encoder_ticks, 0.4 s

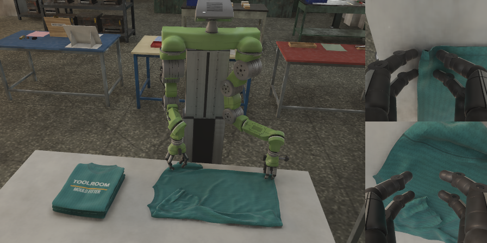R joints -7 -55 55 101 135 126 32, 286 -173 100, 1 0 -100, -35 94 -1, 40, tips 18 -28 146, 18 28 146, -18 28 147, -18 -28 147. L joints 40 -33 32 96 142 116 -85, 269 353 16, 0 -1 -100, 99 -12 0, 26, tips 18 22 146, 18 -20 147, -18 -20 147, -18 20 146. Torso joints 805. Base. Camera 1594 -169 1160, -86 2 -51, 1 100 1
1968,1420,2679,3198,3588,3479,2414,40,18,-28,146,18,28,146,-18,28,147,-18,-28,147,2501,1669,2407,3141,3660,3367,1078,26,18,22,146,18,-20,147,-18,-20,147,-18,20,146,805,0,0,2048

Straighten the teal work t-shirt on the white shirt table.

1961,1348,2660,3261,3613,3439,2262,40,18,-28,146,18,28,146,-18,28,147,-18,-28,147,2501,1668,2409,3142,3658,3370,1078,26,18,21,145,18,-19,146,-18,-20,147,-18,19,146,803,0,0,2048
